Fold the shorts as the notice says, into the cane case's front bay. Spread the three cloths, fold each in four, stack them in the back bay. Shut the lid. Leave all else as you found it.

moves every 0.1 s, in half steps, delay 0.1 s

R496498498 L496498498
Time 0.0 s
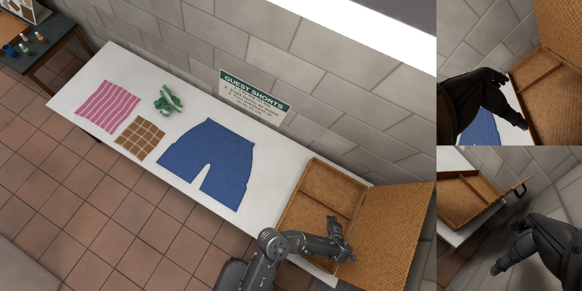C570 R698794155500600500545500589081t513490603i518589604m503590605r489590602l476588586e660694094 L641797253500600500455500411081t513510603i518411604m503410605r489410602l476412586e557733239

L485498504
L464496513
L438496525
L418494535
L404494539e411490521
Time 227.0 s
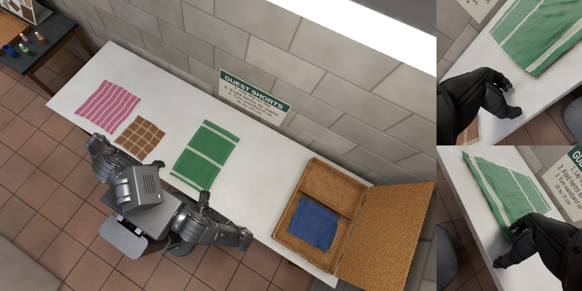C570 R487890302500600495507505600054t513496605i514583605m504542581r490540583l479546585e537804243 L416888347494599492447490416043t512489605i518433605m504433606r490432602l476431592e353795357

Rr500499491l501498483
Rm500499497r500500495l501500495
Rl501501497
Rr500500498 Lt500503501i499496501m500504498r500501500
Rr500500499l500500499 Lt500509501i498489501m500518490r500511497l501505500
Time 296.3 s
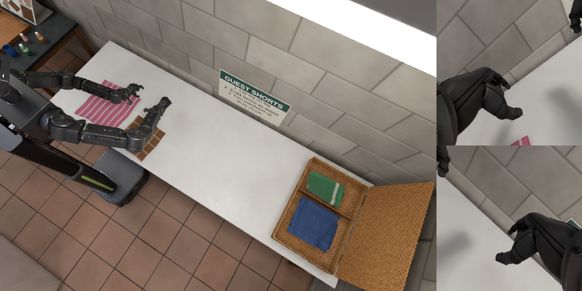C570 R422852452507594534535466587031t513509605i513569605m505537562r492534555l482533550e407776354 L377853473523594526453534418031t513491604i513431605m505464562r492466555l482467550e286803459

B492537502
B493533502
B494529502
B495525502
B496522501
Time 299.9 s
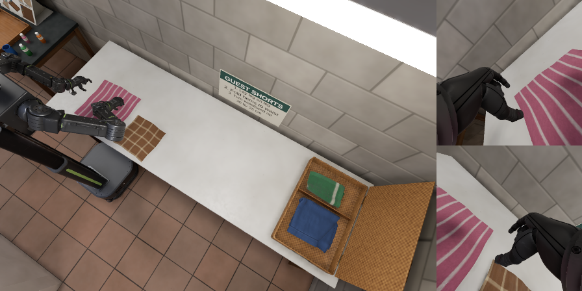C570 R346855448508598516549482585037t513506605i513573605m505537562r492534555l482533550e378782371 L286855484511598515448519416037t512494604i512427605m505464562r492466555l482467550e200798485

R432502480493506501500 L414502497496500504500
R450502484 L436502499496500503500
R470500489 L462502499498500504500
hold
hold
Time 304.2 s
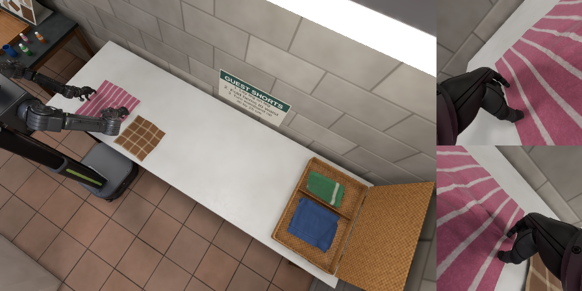C570 R342894451500600500550500587021t512515604i513560605m505537557r492534551l482534546e364800385 L277894488500600500450500413038t512495605i512426605m505464562r492466555l482467550e205805479

Rm500500502r500500502l500499502
Rl500500501 L498500499
R501504498t500501500i500501500m500500502l500500501 L498502499
Rt500502500i500502500r500500502l500500502 Lt500498500i500503500
Rt500503500i500503500m500500502 L501502498t500493500i500508500m500500499r500500499
Lt501486500i501514500m500500497r500500497l501500498
Rt500504500i500498500 Lt501485499i501514499
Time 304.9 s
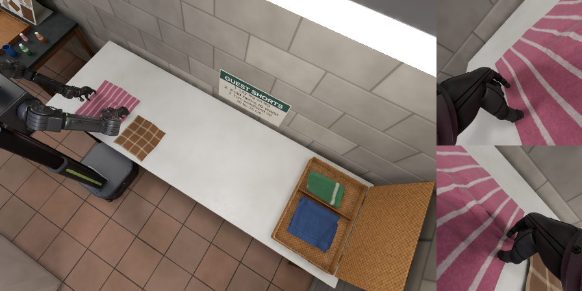C570 R342894451500600500550500587020t513515604i513560605m505537561r492534555l482533550e364800385 L277894488500600500450500413035t512494604i512428605m505464562r492466555l482467550e205806478

Rt501508499i501493499m500500499r500500498l501500498 Lt501490499i501509499m500500497
Rt501511498i501489498m500500497 Lt500493499i500505499m500500497r500500498l501500498
Rt501513497i501488497r500500497 Lt500498500i500501500m500500498
Rt500508499i500494499m500500497l501500498 Lt500503501i500496501m500500501r500500501l500500501
Rt500502500i500499500m500500497r500500498 Lt500509501i500490501m500500504r500500503l500500503
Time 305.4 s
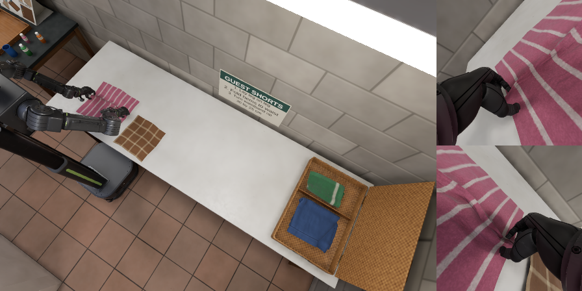C570 R342894451500600500550500587006t513525603i514551603m505537559r492534553l482533548e364800385 L277894488500600500450500413016t513481604i513442604m505464557r492466552l483467547e205806479

Rt500498501i500502501r500500498l500500498 Lt500510501i500489501m500500505r500500504
Rt500497501m500500498r500500498 Lt499510500i499489500r500500502
Rt500496502i499503502r500501498l500501499 Lt500508500i499492500l500500501
Rm500500501r500501500l500501500 Lt500506500
Rm500500502r500500501l500500501 Lt500505500i500497500
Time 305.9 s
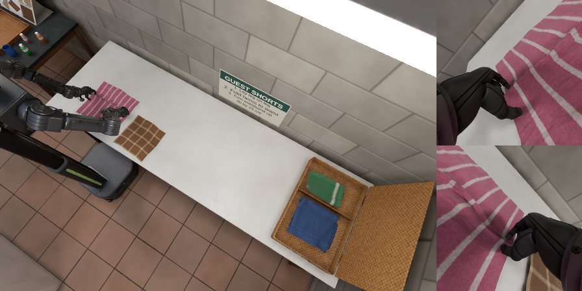C570 R342894451500600500550500587004t513527603i514550604m505537556r492534550l482533546e364800385 L277894488500600500450500413032t512491605i513429605m505464562r492466555l483467550e205806479

Rm500500503r500500502l500500502
Rt500498501 Lt500500499i501500500
Rt499496501i499505501m500500502r500500502 Lt501486499i501513499m500500499r500500499l500500499
Rt499494501i499508501m500500502l500500501 Lt502473496i502526496m500500497r500500498l500500498
Rt499493501i499508501r499500502l500500501 Lt503465491i504535491r500500497
Rt500493501i500508501m500500502l500500501 Lt502476493i503522493m500500497l501500498
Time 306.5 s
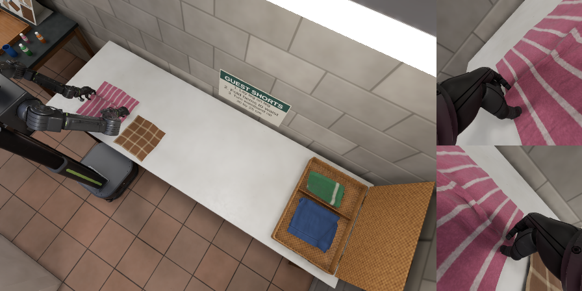C570 R342894451500600500550500587007t513525604i513552605m505536560r492534553l482534548e364800385 L277894488500600500450500413019t513483604i513439604m505464561r492466554l482467549e205806478

Rt500493501i500508501m500500502r500500502l500500501 Lt499514503i498485503m500500502r500500502l500500501
Rt500493500 Lt498525506i497475506m500500503r500500502
Rt500494500i499506500 Lt498522504i497478504l500500502
R500500500t500495500i499505500l500500501 Lt499514501i498485502r499500501
Ri499505500r500499500 L500502500t500509500i499491500
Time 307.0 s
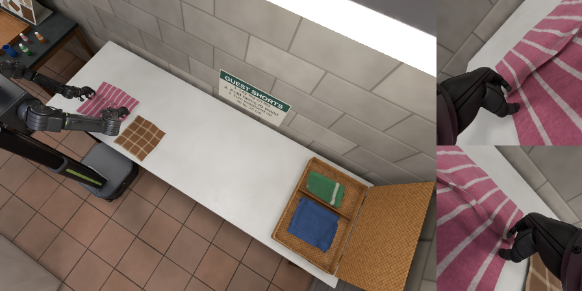C570 R342894451500600500550500587017t512518604i513559605m505536562r492534555l482534549e364800385 L277894488500600500450500413021t513484604i513437605m505464562r492466554l482467549e205806478

Lt500507500i499494500
Rt500499501l501499500
Ri500501501
Rt501501500i500501500
R499500497t501513497i501487498m500500499r500501499l500500499 Lt501500500i500499500
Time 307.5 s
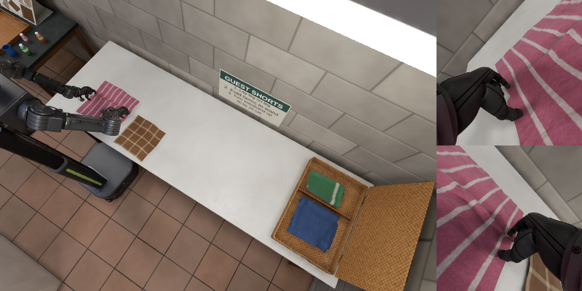C570 R343894451500600500550500587021t512517605i512563605m505536562r492533555l482533550e364800385 L277894488500600500450500413034t512493604i512429605m505464562r491466555l482467550e205806478

R499502497t502520495i503481495m500500497r500500497l500500498 Li500501500
R499502497t501514497i502486497 L498504499t500499500
R498502499t499491502i499508502m500500502r500500501l500500501 Li500502500
Rt499485503i498514503m500500502r500500502 Lt501498500
Ri498513502 Lt501497500i501503500
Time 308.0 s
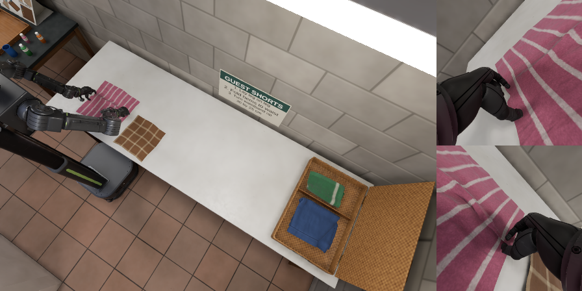C570 R342894451500600500550500587005t513527603i514553604m506536561r492533554l482533549e364800385 L277894488500600500450500413034t512493604i512429605m505464562r491466555l482467550e205806478

Rt500490501i499509501m500500501
Rt500493501i499506501 Lt501496501i501503501
Rt499494501 Li501503501
R500500500t500496501 L500500500
Lt500496500i500504500
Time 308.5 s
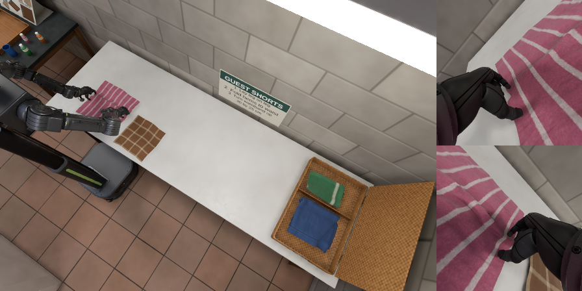C570 R342894451500600500550500587021t512516605i512563605m506536563r492533555l482533550e364800385 L277894488500600500450500413032t513491605i513431606m505464562r491466555l482467550e205806478

Lt500496500
Rt500499500i500500501
Rt500501500i500499500 Lt500497499
Lt500498499
Rt500502500i500498500
Rt500503500i500498500 Lt500501500i500500499
R499502497i500497500 Lt500495500i500506499
R499504497t501503499i501497499 L499504497i500505500
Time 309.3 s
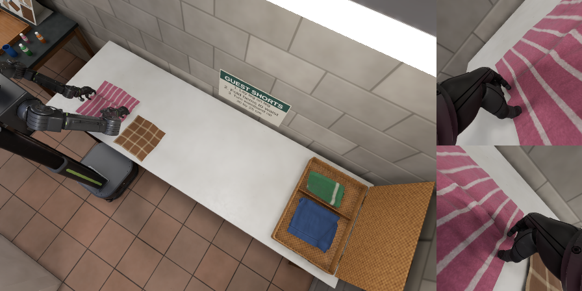C570 R342894451500600500550500587021t512516605i512563606m506536563r492533555l482533550e364800385 L277894488500600500450500413026t513487604i513433605m505464562r491466555l482467550e205806479

R499506497i501497499 Li500505500
L498504499t500496500i500504500
Rt500502500i500498500 Lt500496500i500505500
hold
Lt500496500i500505500
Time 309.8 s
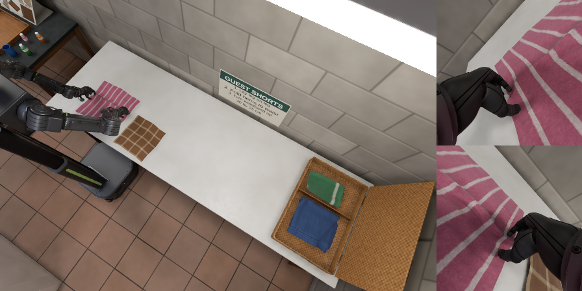C570 R342894451500600500550500587019t512517604i513561605m506536563r492533555l482533550e364800385 L277894488500600500450500413019t513483604i512440605m505464562r491466555l482467550e205806478

Lt500496500i500505500
Lt500496500i500505500
Rt501503500 Lt500495500i500505500
Lt500495500i501506500
Lt500495500i501506500
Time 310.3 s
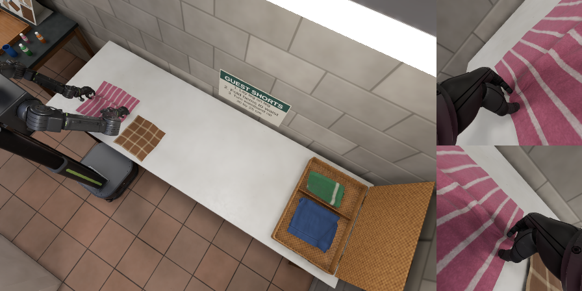C570 R342894451500600500550500587018t512518604i513561605m506536563r492533555l482533550e364800385 L277894488500600500450500413013t512479605i512444606m505464562r491466555l482467550e205806478

Lt500495500i501506500
Lt500495500i501506500
Lt500495500i501507500
Lt500494500i501507500
Lt500494500i501508499
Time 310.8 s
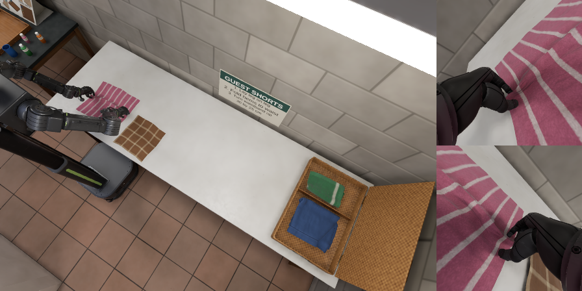C570 R342894451500600500550500587017t513518604i513560605m506536563r492533555l482533550e364800385 L277894489500600500450500413003t513473605i513451607m505464562r491466555l482467550e205806478

Lt500494500i501509498
Lt500493499i500504499
Rt501501500 Lt501491497i502511496
Lt503478491i505524489m500500498r500499498l500499498
Lt504467483i507535480m500500497r500500497l501500498
R499502497 Lt505464480i508535477l501500498
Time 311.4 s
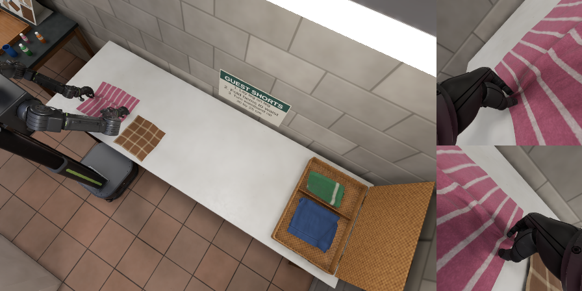C570 R342894451500600500550500587017t513519604i513560605m506536563r492533555l482533550e364800385 L277894488500600500450500413000t512470605i514455606m505464562r491466555l482467549e205806479

Li507533478m500500497r500500498l501500498
Lr500500498l500500498
Lm500500497r500500498l500500498
Rt499500500 Lr500500498l500500498
Li507533478m500500497r500500498
Rt499499500 Lr500499498l500499498
Lm500500498r500499498
Ri501500500 Lm500499498
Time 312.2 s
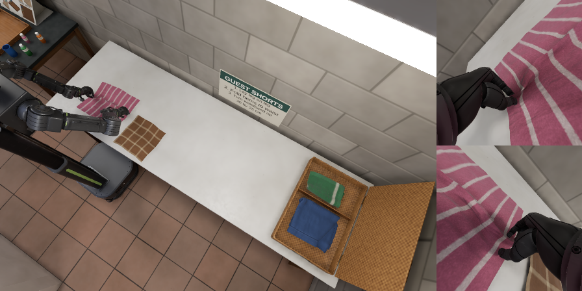C570 R342894451500600500550500587017t513519604i513560605m506536563r492533555l482533550e364800385 L277894488500600500450500413000t512469605i514458605m505464555r492466549l482466544e205806479

Lr500499499l500499499
Rt499498500
Rt499498501 Lr500499499
Lr500499499
Ri499501501
Ri499501500
Ri499500500
Rt499497500
hold
R500502500
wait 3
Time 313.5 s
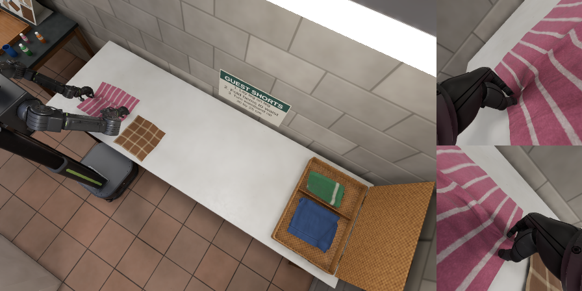C570 R342894451500600500550500587018t512518605i513560605m506536563r492533555l482533550e364800385 L277894488500600500450500413000t512469605i514458605m505463553r492464547l482465543e205806478

Ri500501500
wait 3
Rt500495500i500504500
R499500497t500488499i500511499
Rt500486499i500512499
Rt500488499i501510500
Rt500496500i500502501
Rt500503501i500498501
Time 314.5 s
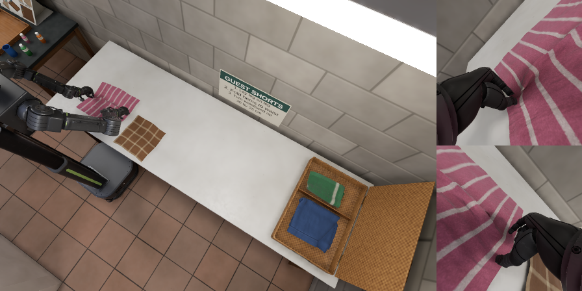C570 R342894451500600500550500587037t512505604i513572605m506536563r492533555l482533550e364800385 L277894488500600500450500413000t512469605i514458605m505463553r492464547l482465543e205806479

hold
Rt500504501i500497500
Rt500505500i500495500
Rt501515498i501485498m500500498r500501498l500500499
Rt502526495i502475495m500500497r500500497l500500498
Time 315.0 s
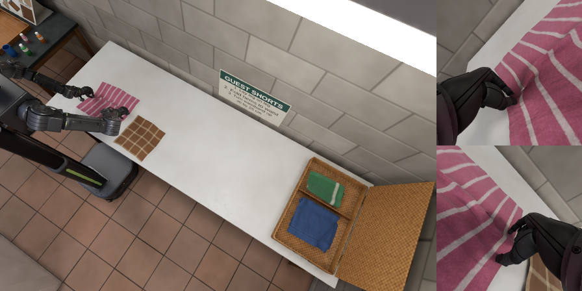C570 R342894451500600500550500587032t512508605i513570606m506536563r492533555l482533550e364800385 L277894488500600500450500413000t512469605i514458605m505463553r492464547l482465543e205806478

Rl501500498
Rt499490501i499512501m500500502r500500502l500500501
Rt498480503i498522503m500500502r500500502
hold
Rr500500501
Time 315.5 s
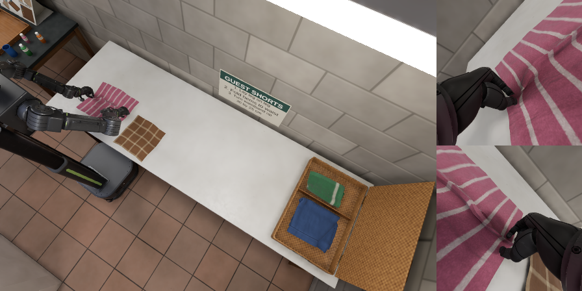C570 R342894451500600500550500587019t513518604i513563605m506536562r492534554l482533549e364800385 L277894488500600500450500413000t512469605i514458605m505463553r492464547l482465543e205806479

Rt500496500
R500502500
hold
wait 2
Rt500505500i500496500
Rt500506500i500495500
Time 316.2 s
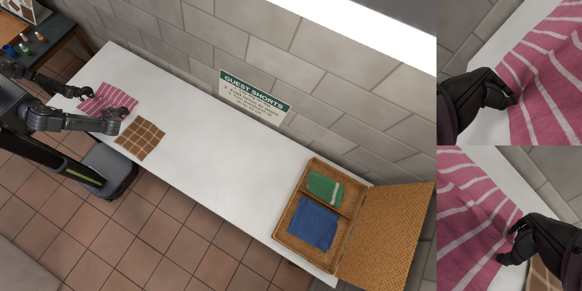C570 R342894451500600500550500587032t512509604i512570605m506536562r492534555l482533550e364800385 L277894488500600500450500413000t512469605i514458605m505463553r492464547l482465543e205806478

Ri500495500
Ri500495500
Rt500504500i500495500
hold
Rt500504500i500496500
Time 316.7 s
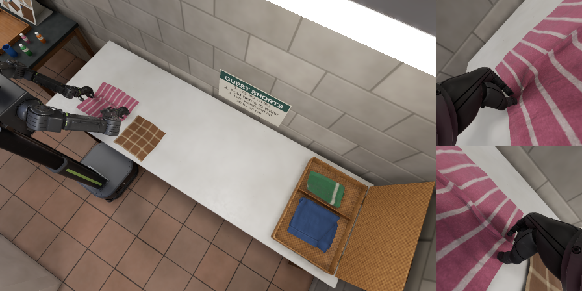C570 R342894451500600500550500587024t512513604i512563605m506536562r492534555l482533550e364800385 L277894488500600500450500413000t512469605i514458605m505463553r492464547l482465543e205806478

Rt501505500i500496500
hold
Rt501505500i500496500
Rt500505500i500496500
hold
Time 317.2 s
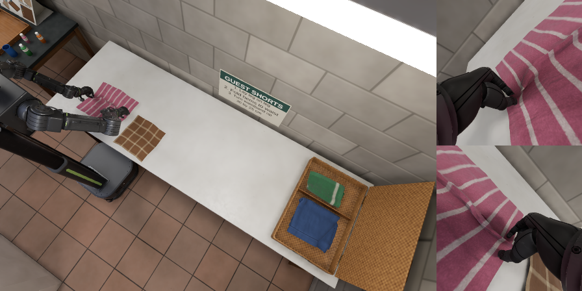C570 R342894451500600500550500587018t512517605i512558605m506536562r492534555l482533550e364800385 L277894488500600500450500413000t512469605i514458605m505463553r492464547l482465543e205806479

Rt500505500i500496500
Rt500505500i500496500
Rt501506500i501496500
Rt501506500i501496500
Rt500506499i500496500
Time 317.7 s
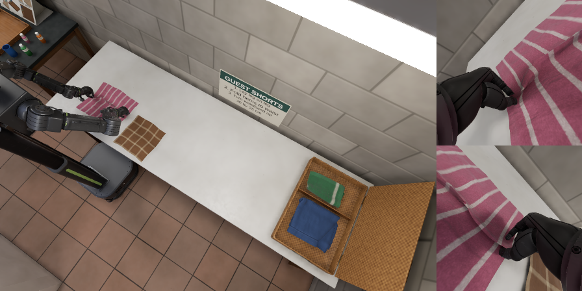C570 R342894451500600500550500587011t512521605i513553605m506536562r492534555l482533550e364800385 L277894488500600500450500413000t512469605i514458605m505463553r492464547l482465543e205806478

Rt500506499i500496500
Rt500506500i500496500
Ri501495500
Rt501504500i501495500
Rt501506500i501494500
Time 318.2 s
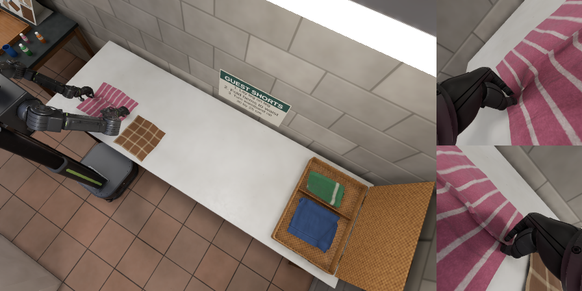C570 R343894451500600500550500587003t512527605i513549606m506536562r492534555l482533550e364800385 L277894488500600500450500413000t512469605i514458605m505463553r492464547l482465543e205806478

Rt501507500i501494499
Rt501508499i501494498
Rt501503499i501493498
Rt501513496i501490497
Rt503525490i504478490m500500498r500500498l500500498
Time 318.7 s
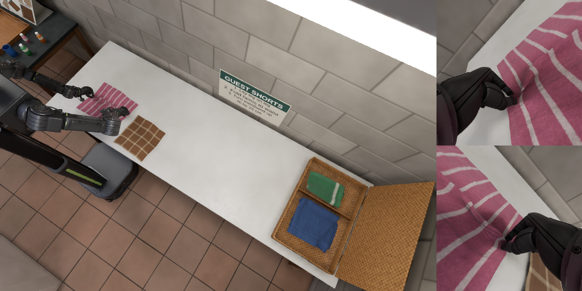C570 R342894451500600500550500587000t512530606i514544606m506536562r492534555l482533550e364800385 L277894488500600500450500413000t512469605i514458605m505463553r492464547l482465543e205806478

Rt505536481i507469480m500500497l501500498
Rt505537480i507468479r500500497
Rm500500497l501501498
Rr500500498
Rm500500497r500500498l500500498
Rr500500498l500500498
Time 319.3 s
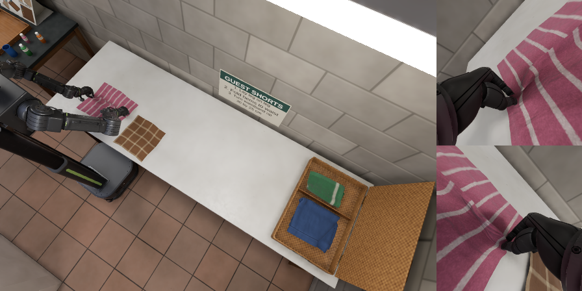C570 R342894451500600500550500587000t512532605i514543605m506536557r492534552l483534547e364800385 L277894488500600500450500413000t512469605i514458605m505463553r492464547l482465543e205806478

Rm500500497r500500498
Rr499500498l500500498
Rm500500498r499501498
Rm500501498l500501499
Rr500501499l500501499
R500498500r500501499 L498500499
R500484500l500501499 L498484499
R500466500r500501499 L499466502
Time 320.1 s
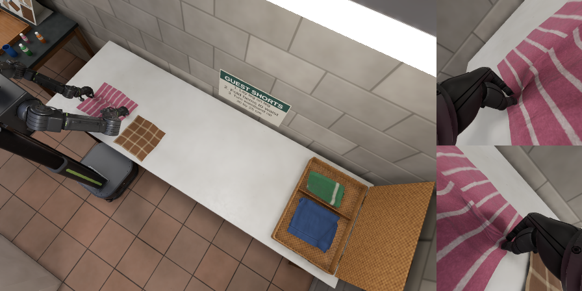C570 R342894451500600500550500587000t512532605i514543605m506537553r492535548l482535543e364800385 L277894488500600500450500413000t512469605i514458605m505463553r492464547l482465543e205806478

R500446500r500501499 L501442503
R501432503e530466495 L501430503
R504426506501500498500e529462496 L505424507503502499500
R507426513504502497500e528464498 L508426515504502497500
R513428520e524466501 L515426523504502497500
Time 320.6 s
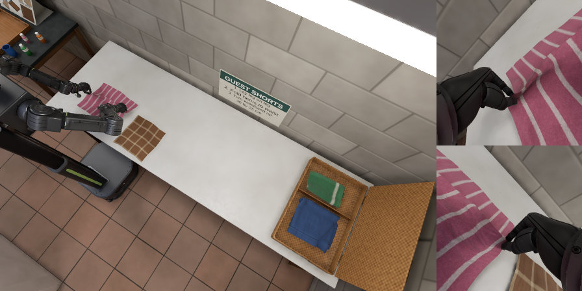C570 R343881452501600500550499587000t512532605i514543605m506537553r492536547l482535543e369794383 L278881489500600501450500413000t512469605i514458605m505463553r492464547l482465543e201801482

R516430526504502497500e523466503 L518428531504502497500
R518430531504502497500e519466507 L522430536504502497500
R521432535504502497500e518466509 L523434538504502497500
R523436534504502497500e515468510 L525436539504502497500
R522438536505502498500e514470512 L526438542505502498500
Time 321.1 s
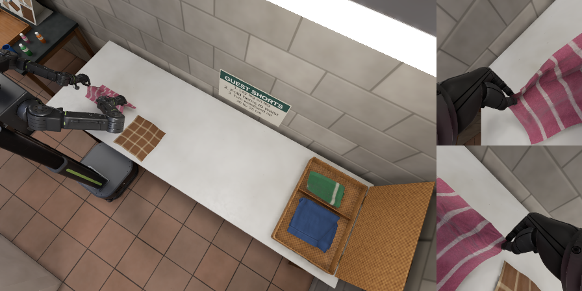C570 R347866458502600503551496586000t512532605i514543605m506537553r492536547l482535543e374787384 L283866497502600503449504414000t512469605i514458605m505463553r492464547l482465543e200795487

R523440538505502498500 L526442542506502496500
R524444541506502496500 L527444545506502496500
R526446542507502495500 L528446547507502495500e514476521
R528450543507502495500 L529448550507502495500e519476521
R530450546507502495500 L530452551507502495500e521478520
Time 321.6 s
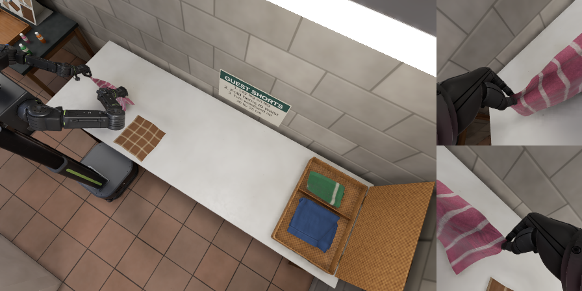C570 R353854468505600507552491585000t512532605i514543605m506537553r492536547l482535543e376781386 L289854507505600507448509415000t512469605i514458605m505463553r492464547l482465543e202790491

R530456546506500496500 L530456551506502496500
R526464542506500496500 L526464542506500496500
R519474529505500498500 L520474532
R508486515 L510486516i507533478
R503494504
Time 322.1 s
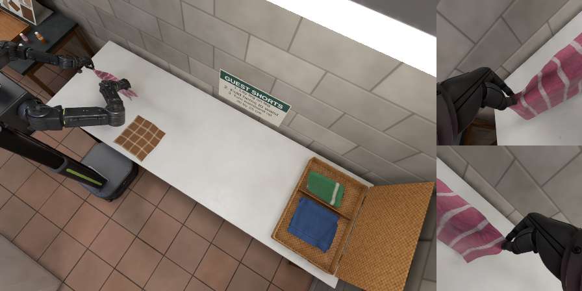C570 R359846477507599511552486584000t512532605i514543605m506537553r492536547l482535543e377777389 L295846517507599511447513416000t512469605i514458605m505463553r492464547l482465543e205786495

hold
hold
hold
hold
hold
